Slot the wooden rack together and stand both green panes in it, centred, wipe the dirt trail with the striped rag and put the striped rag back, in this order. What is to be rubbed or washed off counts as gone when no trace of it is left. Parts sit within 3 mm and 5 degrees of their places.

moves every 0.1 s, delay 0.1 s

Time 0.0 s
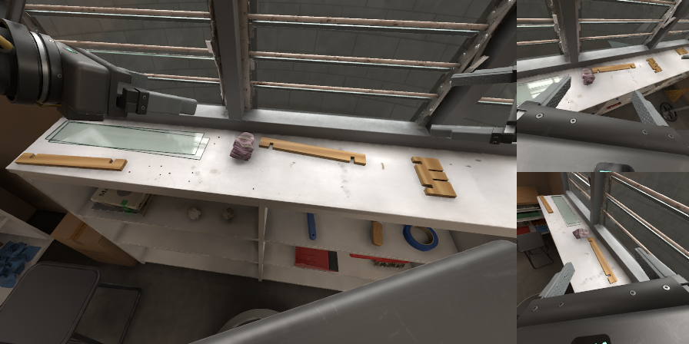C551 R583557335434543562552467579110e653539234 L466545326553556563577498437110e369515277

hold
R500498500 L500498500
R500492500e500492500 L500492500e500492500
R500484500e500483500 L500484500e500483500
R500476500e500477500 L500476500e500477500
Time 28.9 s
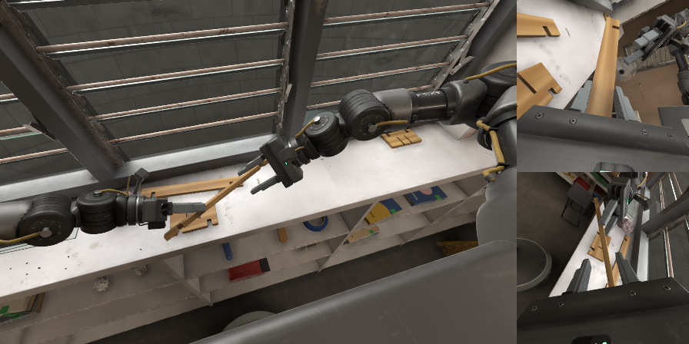C551 R492609330419557484445437554045e609553335 L466621320593530521537423448039e357566271

hold
hold
hold
hold
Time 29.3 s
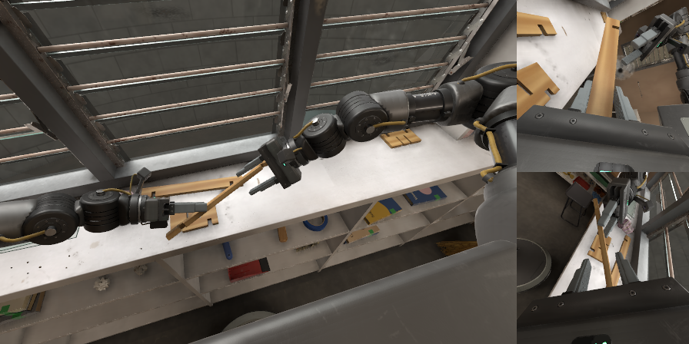C551 R492610330419557484445437554045e609554336 L467621320593529520536423448039e358567273

R493505498
R484511496e483505509
R477516495
R474518495
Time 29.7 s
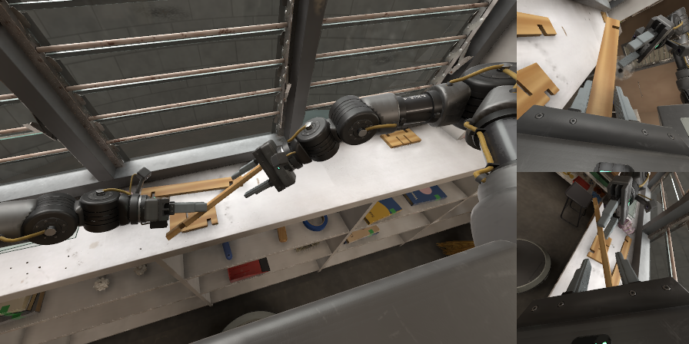C551 R487612329419557484445437554045e605555338 L467621320593530520536423448039e358567272

R476517495
R481513496499501500460
R490507498500501500460
R497502498500500500460
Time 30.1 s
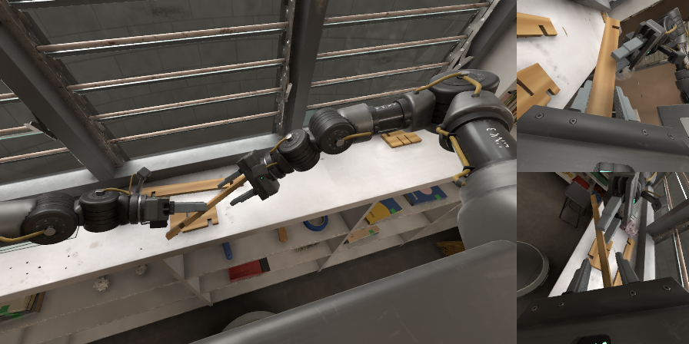C551 R478619327419557484445437555045e596560341 L467621320593530520536423448039e358567272

hold
R501499500500500500470
hold
hold
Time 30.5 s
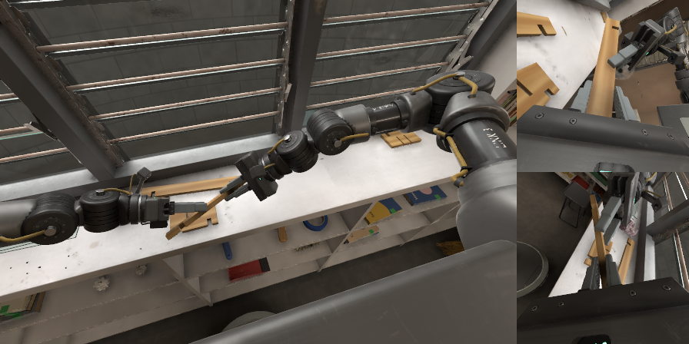C551 R478619327419557484445437555012e594561342 L467621320593529520536423448039e358567272

hold
L500500500500500500521
hold
R500500499
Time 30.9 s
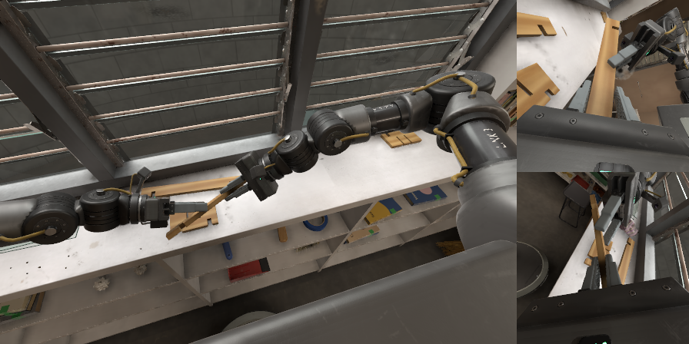C551 R478619327419557485445437555011e594561342 L467621320593529520536423448050e358567272

hold
L498499499
L490497497
R502500501 L480494496501500501500
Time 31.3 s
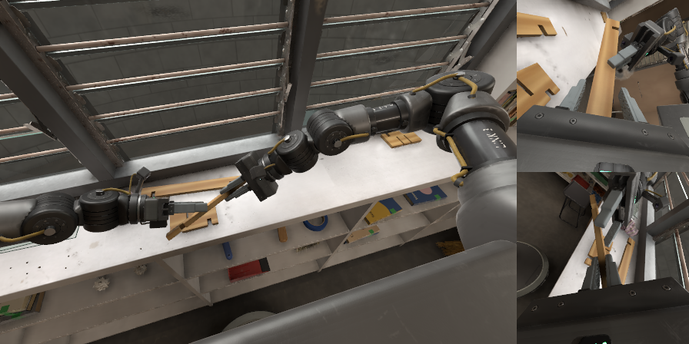C551 R478619327419557484445437555011e594561342 L466620320593529520536423448060e358567272

R509501505498501499500 L470492495502501502500
R518502512496503498500 L465493496503504504500
R532504521493506497500 L470498502505507508500
R544507528490507496500e533494485 L478504508507509513500
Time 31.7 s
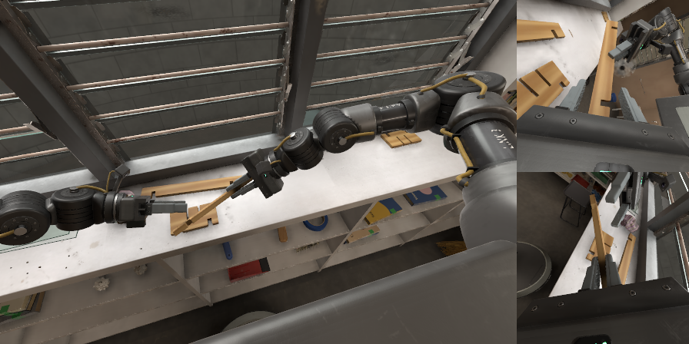C551 R483620331420558484445440559011e598560341 L454618319593533518537426444060e353562265

R551509533488508496500e536492482 L483509515510513517500
R553509535487509496500e532494482 L484513520512515520500
R554509536488509495500e529494483 L483515522513517522500
R553508534488509495500e524494484 L482516522514517523500e522476529
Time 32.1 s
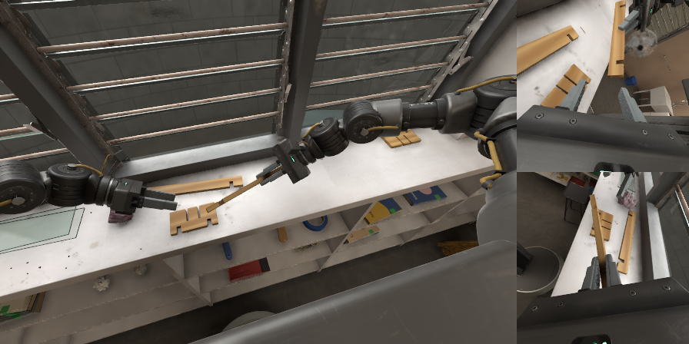C551 R504624344421560484450455574011e612558333 L446622325585553508541446426060e355552270

R552508534488509495500 L481516522514517523500e521480527
R551507534488509495500 L482514523514516522500e523483526
R553509534488509495500 L482517523513516523500e526483527
R553509534488509495500 L483517524513516522500e524488524
